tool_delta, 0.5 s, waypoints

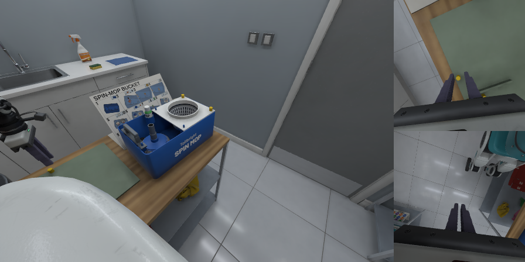R 395 261 -2, -1 100 1, -86 -2 51, 9. L -635 487 387, 1 100 0, 60 0 -80, 32. Base. Head 34 40. Camera 571, 0 64 76, 100 0 0

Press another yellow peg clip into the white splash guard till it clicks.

R500500500500500499501 L474491530501499499500 B501500500
